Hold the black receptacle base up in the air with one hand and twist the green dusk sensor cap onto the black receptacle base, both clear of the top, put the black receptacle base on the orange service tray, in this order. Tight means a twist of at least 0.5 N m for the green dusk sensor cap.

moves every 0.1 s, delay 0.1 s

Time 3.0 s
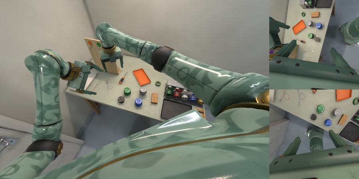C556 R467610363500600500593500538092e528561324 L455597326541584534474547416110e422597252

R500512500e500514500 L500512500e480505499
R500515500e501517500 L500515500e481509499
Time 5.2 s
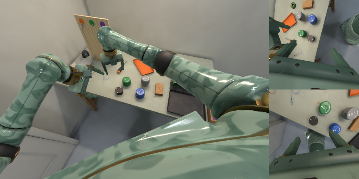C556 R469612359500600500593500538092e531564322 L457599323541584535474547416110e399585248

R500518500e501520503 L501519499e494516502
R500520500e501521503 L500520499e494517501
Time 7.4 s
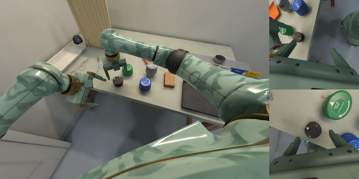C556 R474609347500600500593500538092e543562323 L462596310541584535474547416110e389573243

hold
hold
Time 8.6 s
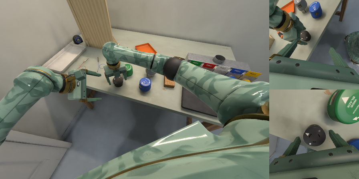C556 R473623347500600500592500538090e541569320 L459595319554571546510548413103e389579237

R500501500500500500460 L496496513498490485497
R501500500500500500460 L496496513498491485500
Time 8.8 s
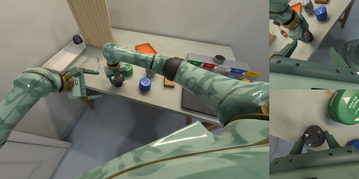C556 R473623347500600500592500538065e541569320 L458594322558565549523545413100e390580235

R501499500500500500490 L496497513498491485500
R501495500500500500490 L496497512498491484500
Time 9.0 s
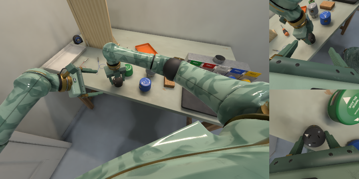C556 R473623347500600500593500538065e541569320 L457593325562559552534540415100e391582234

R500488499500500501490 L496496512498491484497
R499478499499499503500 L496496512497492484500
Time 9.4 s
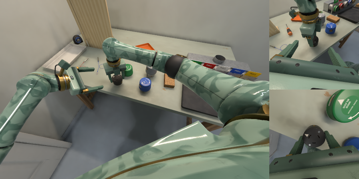C556 R473614347496600497592505539065e543565322 L455592330569545557552525418097e393586233

R492457498494496508500 L495496512497494485496
R489460499494496508500 L496497510497495486500
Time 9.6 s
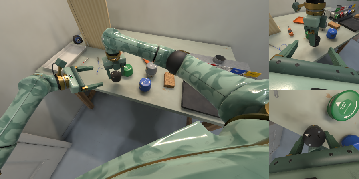C556 R471604346490599493590512542065e544561324 L454591333571538559558516420093e395588232

R486467500494496507500 L496497509497496487500
R485474500495497506500 L497497508498496489500
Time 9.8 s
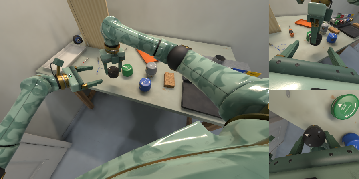C556 R468597346485598488588519544065e542557325 L453591335573532561562508422093e396589233

R485480499497498505500 L498497506498497491497
R490487500498499503500 L498498504499498494500
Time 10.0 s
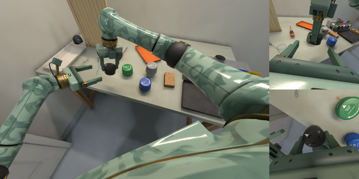C556 R465592346482597485586524545065e540555325 L453590337573528562564502423090e397590233

R493493500499499502500 L499499502500499497500
R497496500
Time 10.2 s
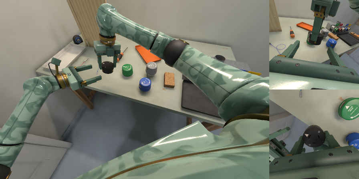C556 R463591346480597483585525545065e538554324 L452590337574526563565500424090e398590233

hold
L501499500500500500500
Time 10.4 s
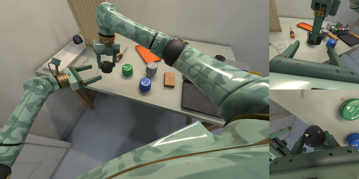C556 R463590346480597483585525546065e538554324 L452590338574526563565500424090e398590233

hold
hold
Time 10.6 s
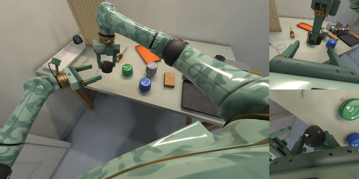C556 R463590346480597483585525546065e538554324 L453590338574526562565500424090e398590233

hold
L500499499
L500499498
hold
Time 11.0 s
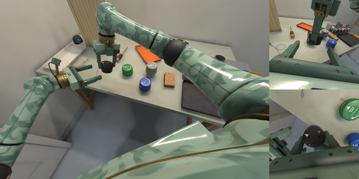C556 R463590346480597483585525546065e538554324 L452590338574526562565500424090e398590233

hold
hold
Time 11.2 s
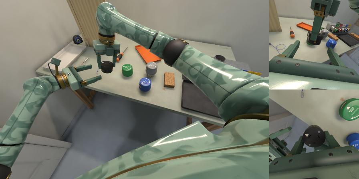C556 R463591346480597483585525546065e538554324 L452590337574526563565500424090e398590233

L503500502
L507501506
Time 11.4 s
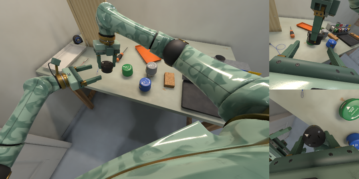C556 R463590346480597484585525546065e538554325 L453590338574526562565500424090e398590233

L512503510e512504511
L517505514
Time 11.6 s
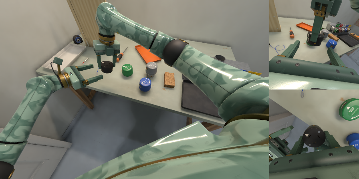C556 R463591346480597484585525546065e538554324 L455590340574526562565500424090e401591236

L519506516
L519506516
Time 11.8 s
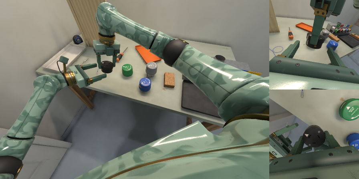C556 R463591346480597484585525546065e538554324 L460592344574526562564500424090e404592239

L517505513
L513503510
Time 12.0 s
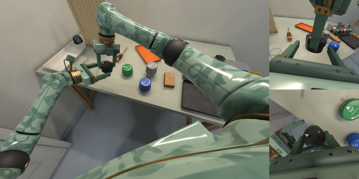C556 R463591346480597484585525546065e538554324 L463593347574526562564500424090e407592243

L509502507
L505502504
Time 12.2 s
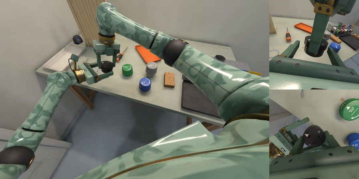C556 R463591346480597484585525546065e538554324 L465594349574526562564500424090e408592244

hold
L501500500
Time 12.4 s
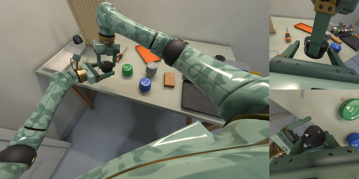C556 R463591346480597483585525546065e538554324 L466594349574526562564500424090e410592245

L500499500500500500460
L500499499500500500460
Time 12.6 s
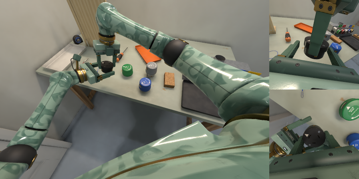C556 R463591346480597483585525546065e538554324 L466594349574526562564500424088e410592245

L500499499500500500460
L499500500500499500460
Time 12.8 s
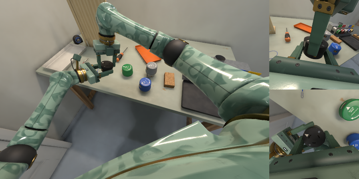C556 R463591347480597484585525546065e538554324 L467594349574526562565500424059e410592245

L499500500500499500490
L499500500500500500490
L499499500500500500490
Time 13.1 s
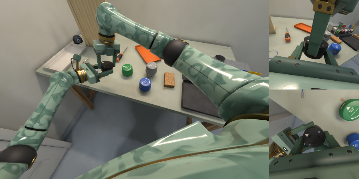C556 R463591347480597484585525546065e538554324 L466594349574526562564500423059e410592245

hold
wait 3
R500500499500500500523
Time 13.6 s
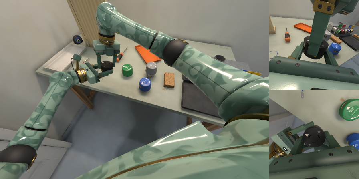C556 R463591347480597484585525546065e538554324 L466594349574526562564500423059e410592245

hold
hold
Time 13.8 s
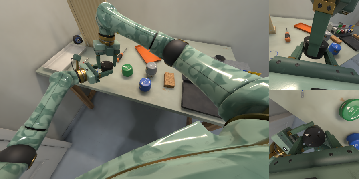C556 R463591346480597484585526546088e538554324 L466594349574526562565500424059e410592245

hold
R501496500
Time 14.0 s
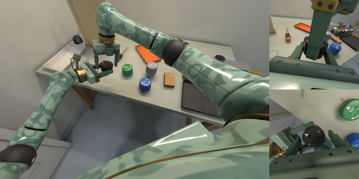C556 R463591346480597484585525546088e538554324 L466594349574526562565500424059e409592245

R502492501
R505485502501501500500
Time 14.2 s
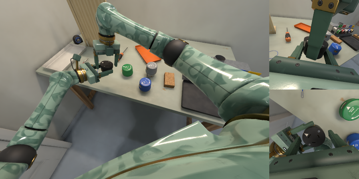C556 R463590347480597484585525546088e538553325 L466594349574526562565500424059e410592245

R508478505502501499500
R517480509506502499500
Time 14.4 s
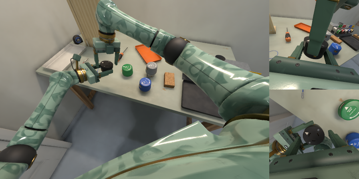C556 R465586347480597485586525545088e540550326 L466594349574526562565500424059e410592245

R530491513510503499500
R539503515512504498504e538509504 L501500500
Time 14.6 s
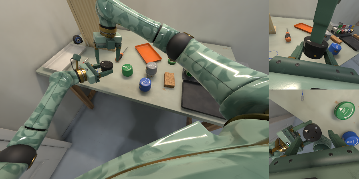C556 R469582350480598491587522545088e546550327 L466594349574526562565500424059e410592245

R541511516513504498500e538515500
R536520517513504498504e534518497
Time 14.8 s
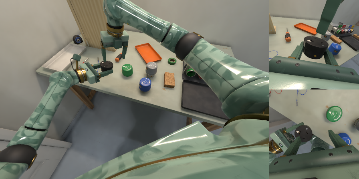C556 R476583353481598499588518544092e551551328 L466594349574526562565500424059e409592245

R528527517513504498500e526521494
R519531517512504498504e516523492
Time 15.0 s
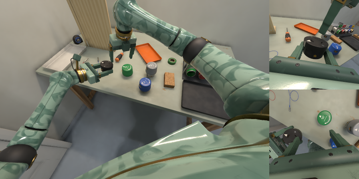C556 R486589358483598512590511542096e561558326 L466594349574526562565500424059e409592245

R510530515511503498500
R504527512509502498500
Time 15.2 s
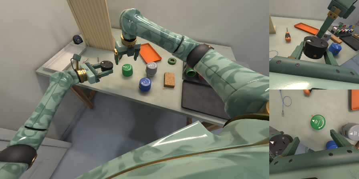C556 R489596362485597521591506540100e563563324 L466594349574526562565500424059e410592245

R501522509507502499500
R499516506505502500500 L500499499
